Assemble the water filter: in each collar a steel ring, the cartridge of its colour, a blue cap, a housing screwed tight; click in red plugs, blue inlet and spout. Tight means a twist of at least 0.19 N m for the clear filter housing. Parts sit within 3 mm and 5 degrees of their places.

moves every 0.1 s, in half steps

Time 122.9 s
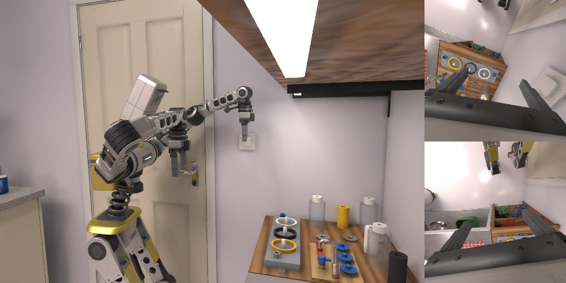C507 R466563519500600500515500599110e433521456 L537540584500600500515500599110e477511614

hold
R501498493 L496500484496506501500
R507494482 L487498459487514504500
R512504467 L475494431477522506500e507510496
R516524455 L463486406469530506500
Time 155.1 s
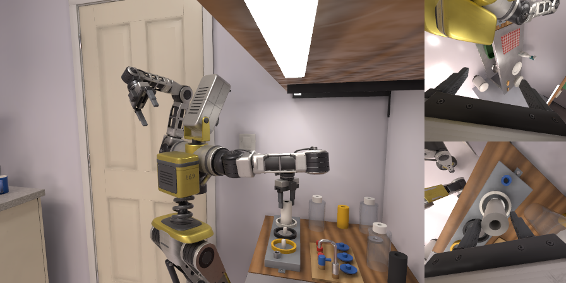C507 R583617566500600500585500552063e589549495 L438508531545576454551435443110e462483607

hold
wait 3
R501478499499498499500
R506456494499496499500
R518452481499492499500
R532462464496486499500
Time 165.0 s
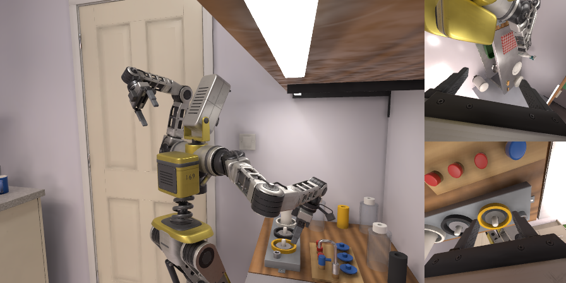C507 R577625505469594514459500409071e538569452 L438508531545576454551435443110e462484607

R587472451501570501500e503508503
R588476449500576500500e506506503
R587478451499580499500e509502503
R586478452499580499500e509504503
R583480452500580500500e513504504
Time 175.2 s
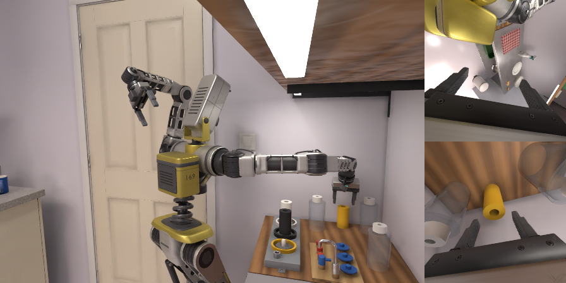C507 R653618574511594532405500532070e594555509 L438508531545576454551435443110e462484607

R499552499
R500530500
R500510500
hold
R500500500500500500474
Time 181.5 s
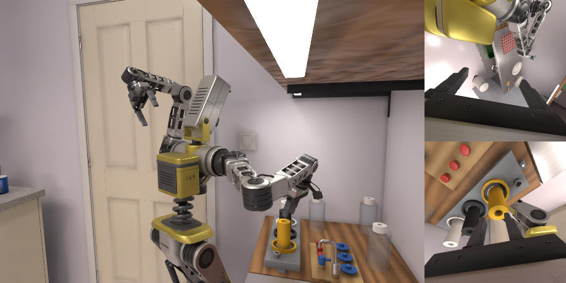C507 R571603511477594525427500431039e531564450 L438508531545576454551435443110e462484606

R583512478501542501500
R593530473500550500500
R594540472499556499500e524500504
R594548472499558499500e530502507
R594552472500556500500e528500505
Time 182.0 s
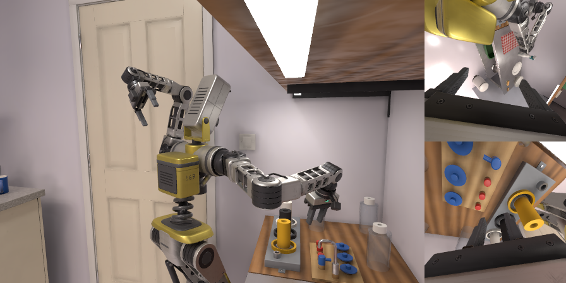C507 R592609505488594532406500465039e538562451 L438508531545576454551435443110e462484606

R592554472500554500500e535504509
R587556473499550499500
R582558476500542497500
R562556479500530497500
R541548487499520499500
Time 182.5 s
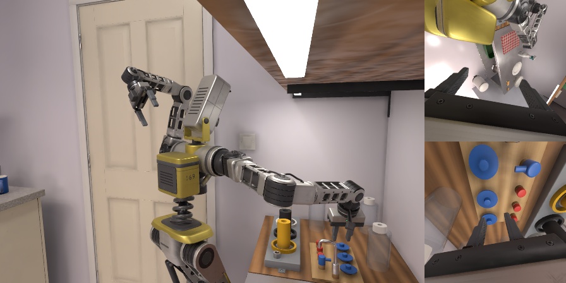C507 R616624499503594535400500509039e548562454 L438508531545576454551435443110e462484606

R518528493
R504510499
hold
hold
R500520497
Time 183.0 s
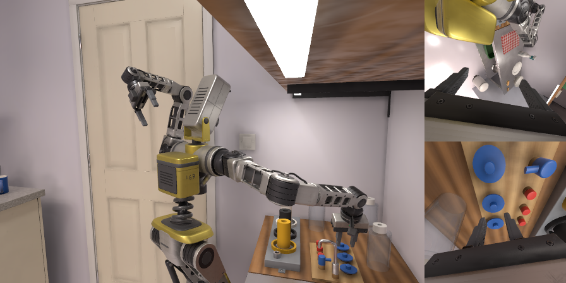C507 R619629498505594534401500515039e550562455 L438508531545576454551435443110e462484606

R500538494
R499542496e506508503
R499536499
R500522500
hold
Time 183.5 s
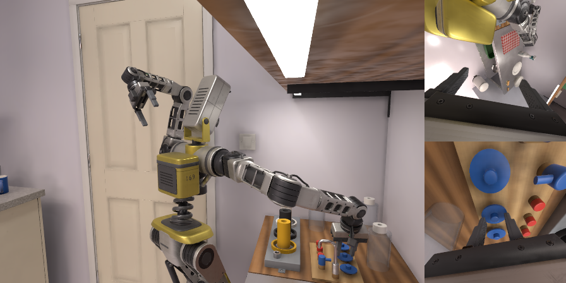C507 R619638497505594534401500515039e552563456 L438508531545576454551435443110e462484606

hold
R500500500500500500472
hold
hold
hold
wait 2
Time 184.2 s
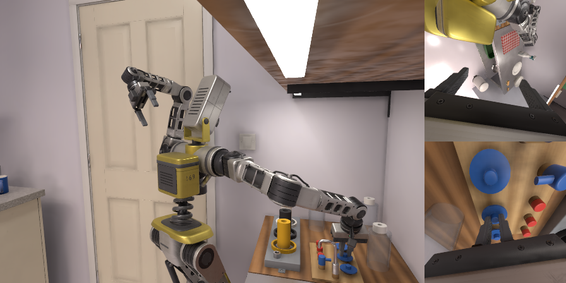C507 R619638497505594534401500515016e552563456 L438508531545576454551435443110e462484606

R500476500
R496452501500496500500
R480432506500484500500
R463424512500472500500e473504490
R444424518500462500500
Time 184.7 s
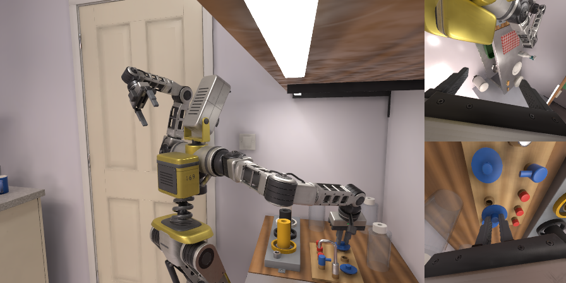C507 R615625498502594534400500504016e547563454 L438508531545576454551435443110e462484606

R430428524500456500500
R418436527501450501500
R411442528501446501500
R408448528500444503500e473504493
R407452529499444501500e479508496
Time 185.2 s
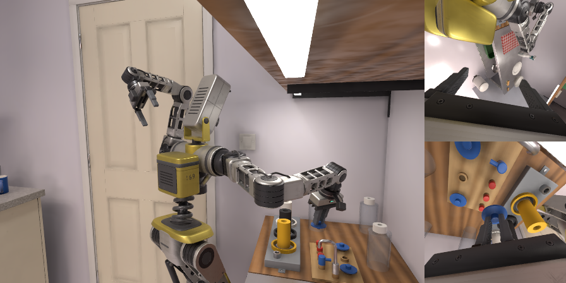C507 R596609504489594532407501464016e538562451 L438508531545576454551435443110e462484606

R406456531500446500500e474504495
R406460528501450501500e474490495
R413470527500458503500e477480495
R423484525500468503500
R442504519501478501500
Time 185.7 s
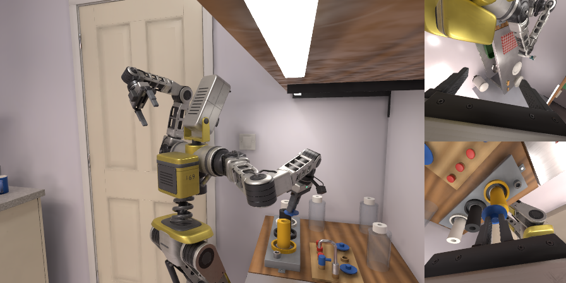C507 R570599511475594522433500426016e532560450 L438508531545576454551435443110e462484606

R466520512501486501500
R486518506
hold
R499500501
hold
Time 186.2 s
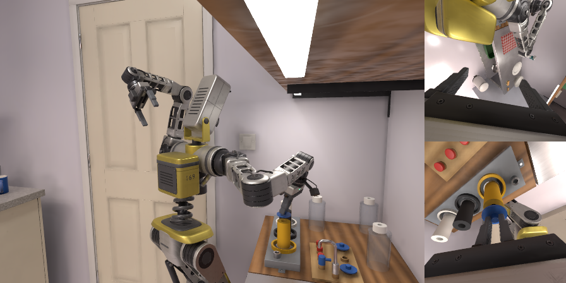C507 R565602512473594521437500422016e530560449 L438508531545576454551435443110e462484606

R500502500
R500514500500498500500
R499526501
R499528501
R500524500
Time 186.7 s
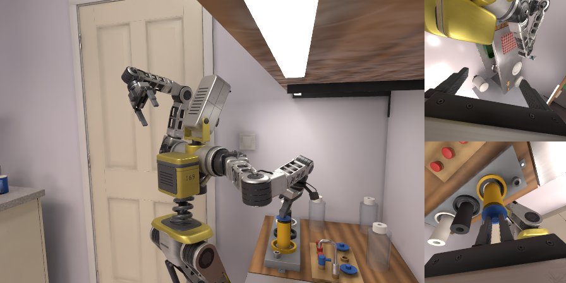C507 R565606513473594521438500422016e529560449 L438508531545576454551435443110e462484606

R500516500
hold
hold
R500500500500500500514
hold
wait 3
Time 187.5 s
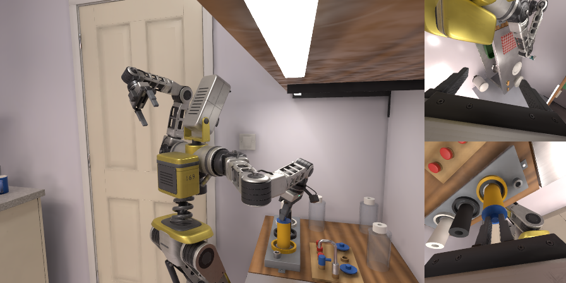C507 R565608512473594521438500422028e529560449 L438508531545576454551435443110e462484606

hold
hold
hold
R507484493e500510500
R518472484500498500500
R542482468500494497500
